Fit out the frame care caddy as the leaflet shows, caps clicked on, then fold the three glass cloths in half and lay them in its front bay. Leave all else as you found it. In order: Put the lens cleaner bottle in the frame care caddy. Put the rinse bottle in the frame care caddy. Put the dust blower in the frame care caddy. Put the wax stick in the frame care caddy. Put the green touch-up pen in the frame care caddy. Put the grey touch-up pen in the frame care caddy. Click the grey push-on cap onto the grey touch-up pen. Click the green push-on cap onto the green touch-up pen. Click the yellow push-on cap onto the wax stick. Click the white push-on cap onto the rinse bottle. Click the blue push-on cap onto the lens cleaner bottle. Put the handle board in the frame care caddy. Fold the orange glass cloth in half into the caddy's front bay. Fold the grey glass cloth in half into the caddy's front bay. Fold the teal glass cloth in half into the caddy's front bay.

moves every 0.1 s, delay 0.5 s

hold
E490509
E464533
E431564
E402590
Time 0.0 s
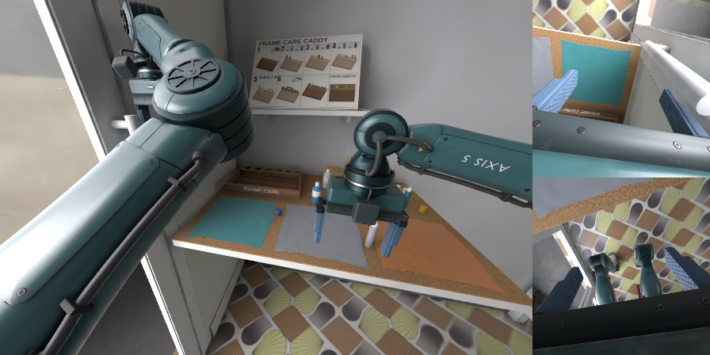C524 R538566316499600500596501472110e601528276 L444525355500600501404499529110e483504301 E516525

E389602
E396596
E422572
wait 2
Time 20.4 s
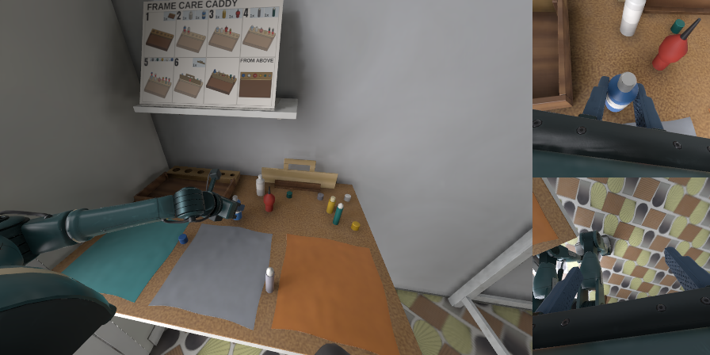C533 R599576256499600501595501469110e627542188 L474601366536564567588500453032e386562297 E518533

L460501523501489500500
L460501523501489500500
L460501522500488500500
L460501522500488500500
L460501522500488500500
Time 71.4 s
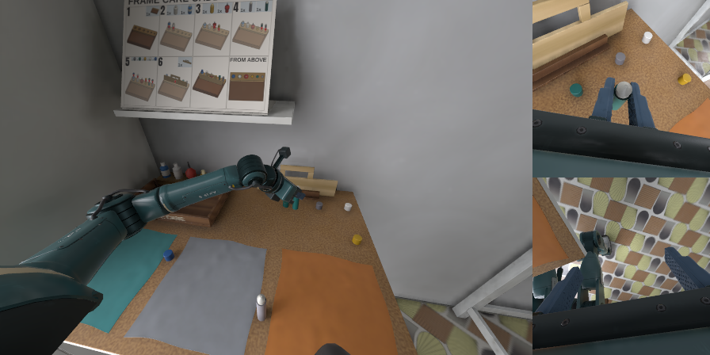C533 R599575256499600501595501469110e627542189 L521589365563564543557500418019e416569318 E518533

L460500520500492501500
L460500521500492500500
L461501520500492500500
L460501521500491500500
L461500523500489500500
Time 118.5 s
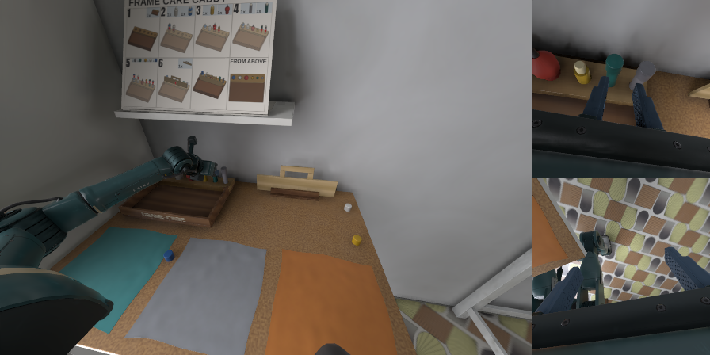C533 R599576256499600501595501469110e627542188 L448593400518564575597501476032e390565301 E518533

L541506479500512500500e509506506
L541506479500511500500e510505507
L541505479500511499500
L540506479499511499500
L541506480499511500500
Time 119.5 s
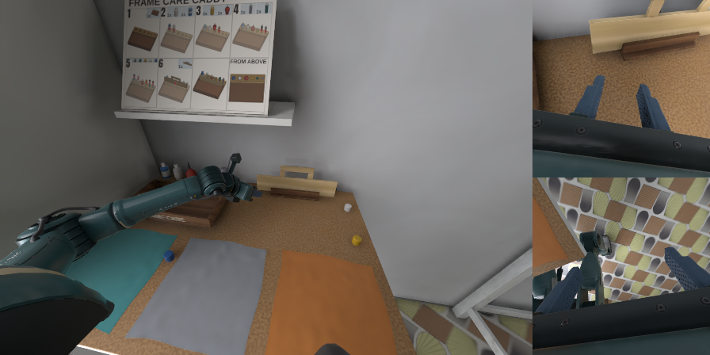C533 R599576256499600501595501469110e627542188 L492600377547564560579500439044e401573307 E518533

L540506481500509500500e525506509
L541507481500510500500e526505509
L541506481500510500500e527505508
L541506481500510500500
L540506481500510500500
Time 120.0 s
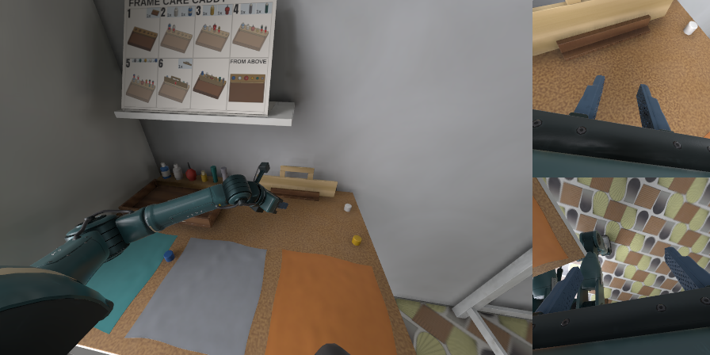C533 R599576256499600501595501469110e627542188 L515603366557564551566500425044e414579312 E518533

L541506481500510500500
L540505481500510499500
L540506480499510499500
L540506481500510500500
L540506481500509500500
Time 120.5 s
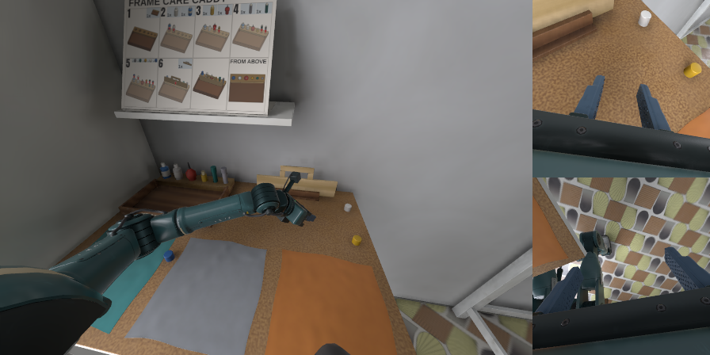C533 R599576256499600501595501469110e627542188 L537606356565565539551501414044e429582316 E518533

L535505483500508500500
L529504486500507500500
L521503489500505500500
L514502493500504500500
L507501497
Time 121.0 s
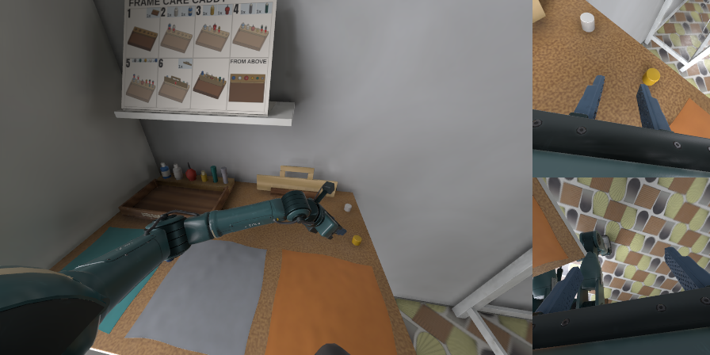C533 R599576256499600501595501469110e627542188 L560610345572564527535500406044e447584317 E518533

hold
hold
hold
L500502499
L501505499
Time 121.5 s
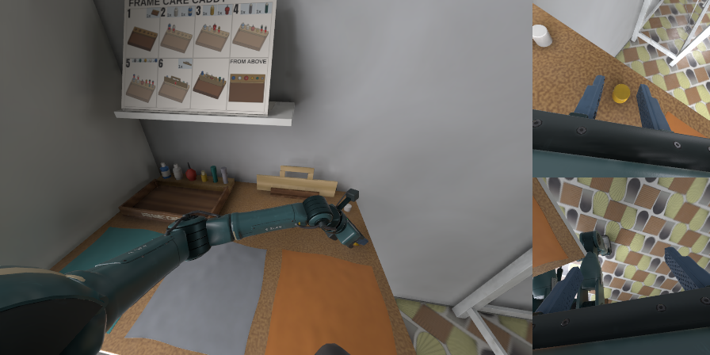C533 R599576256499600501595501469110e627542188 L570611341574565520526500403044e455583317 E518533

L501506499
L501506500
L501506500
L501506500500500499500
L501506499
L500505499
L500503500
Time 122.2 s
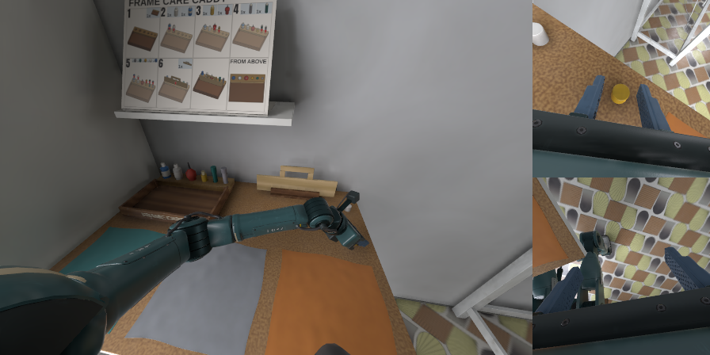C533 R599576256499600501595501469110e627542188 L570613340574565520526500403044e456584316 E518533

hold
hold
hold
L500499500500500500460
L500499500500500500460
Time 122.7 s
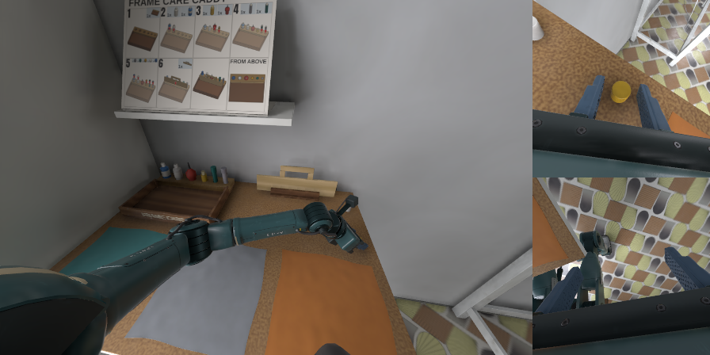C533 R599576256499600501595501469110e627542188 L571616340574564520526500403044e456586315 E518533

L500500500500500500460
L500500500500500500467
hold
hold
hold
hold
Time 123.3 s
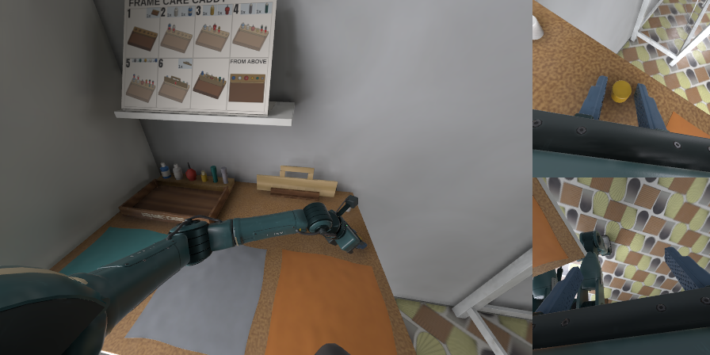C533 R599576256499600501595501469110e627542188 L571616340574564520526500403028e456586315 E518533

L498491499
L495483500
L488479503500498500500e489490508
L480480506500495500500
L469484512500493500500
L462490516500492500500
L460494518500491500500
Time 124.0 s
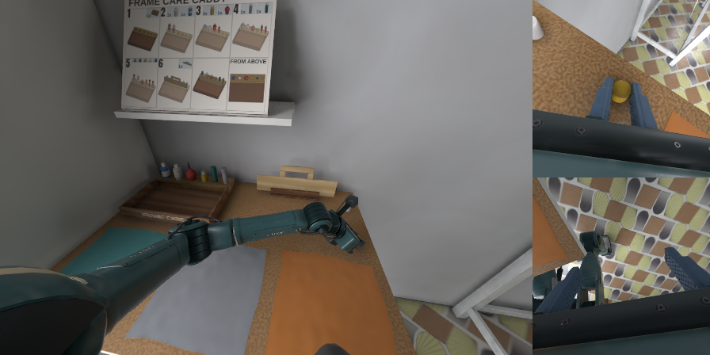C533 R599576256499600501595501469110e627542188 L570613340574564520526500403023e455584316 E518533

L460494518500490500500
L461494517500491500500
L461495517500491500500
L461494517500491500500
L461494517500490501500
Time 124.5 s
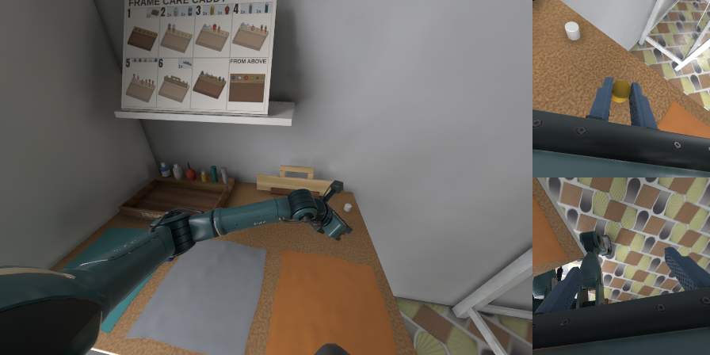C533 R599576256499600501595501469110e627542188 L555605346572564529537500407023e440582318 E518533

L461495517499490501500
L461494518500491500500e471490494
L460494517500491500500
L460494517500490500500
L460495517500490500500
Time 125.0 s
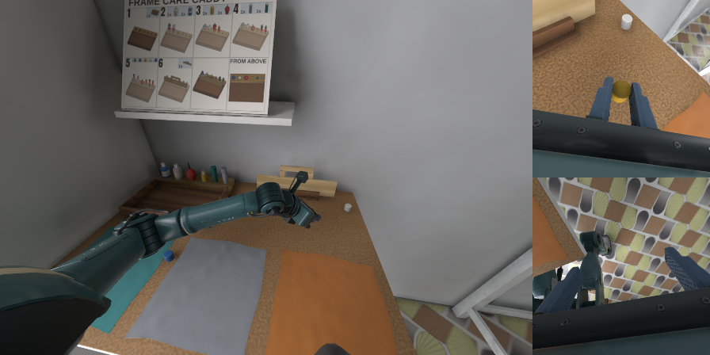C533 R599576256499600501595501469110e627542188 L533602355565564541553500415023e424581315 E518533

L460494518500491500500
L461494517500491500500
L460494517500491500500
L460495517500491500500
L460495517500490500500
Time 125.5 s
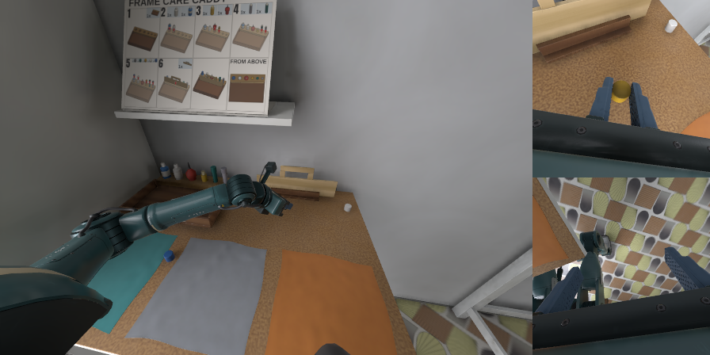C533 R599576256499600501595501469110e627542188 L512599364557564552567500426023e409576311 E518533

L460496518500490501500e481487490
L461497518500490501500e483487491
L460498518500490500500e485489490
L460499518500490500500e487491490
L460499519500489500500e488490491
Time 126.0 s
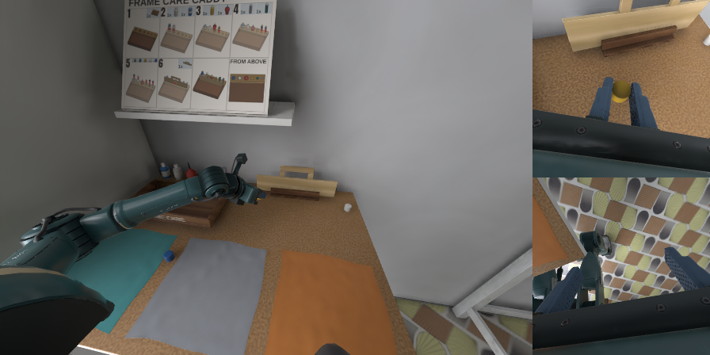C533 R599576256499600501595501469110e627542188 L490595374547564561579500439023e397571305 E518533

L461500519500489500500e490492492
L460499519500490500500
L459499519500490500500
L460499518501490500500
L461500519501490501500
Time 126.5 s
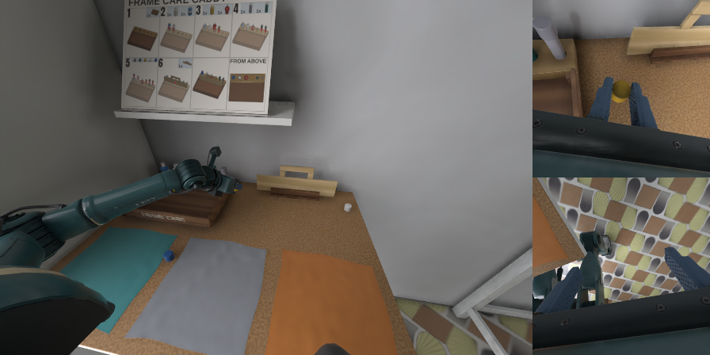C533 R599576256499600501595501469110e627542188 L468594384535564568589500455023e389565300 E518533

L461500521500490501500
L463500523500491500500
L472500523500494500500
L482501522500497500500
L490501518500498500500
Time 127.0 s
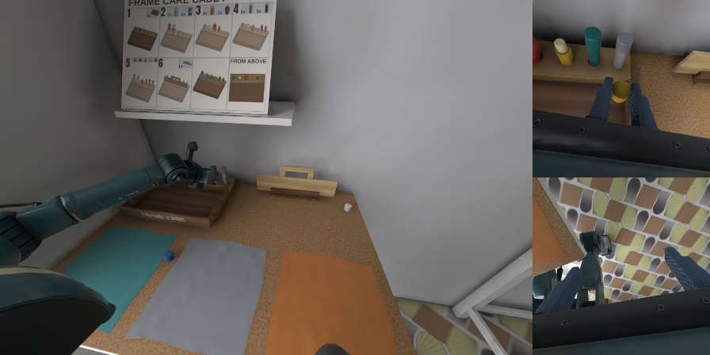C533 R599576256499600501595501469110e627542188 L446594394521564574596500473023e385562296 E518533

L494501513
L497501506
hold
hold
L500500502
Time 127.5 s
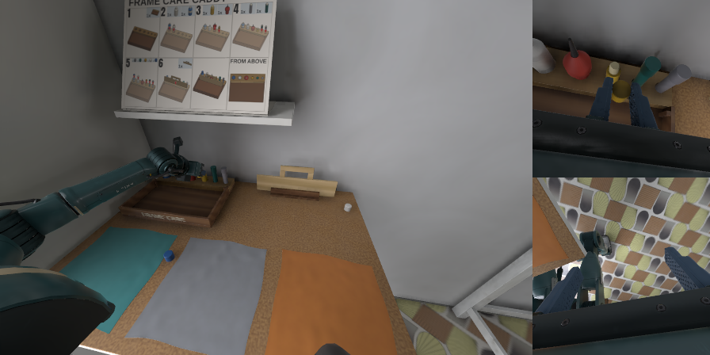C533 R599576256499600501595501469110e627542188 L431594406512564576599500484023e388563299 E518533

L500500505
L501500507
L501501508
L501501509
L501501509
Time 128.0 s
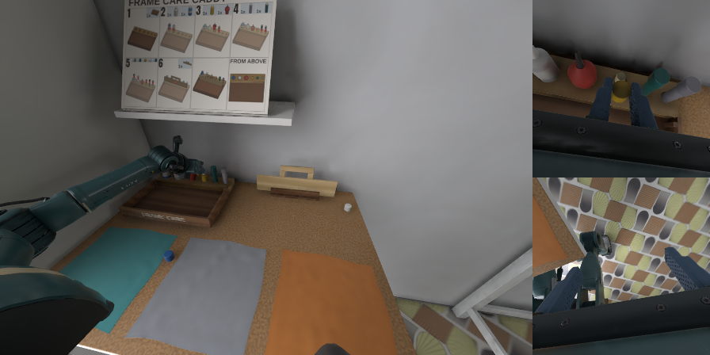C533 R599576256499600501595501469110e627542188 L430594408512564576599500485023e389563300 E518533

L501500508
L501500506
L501500505
hold
L500500502
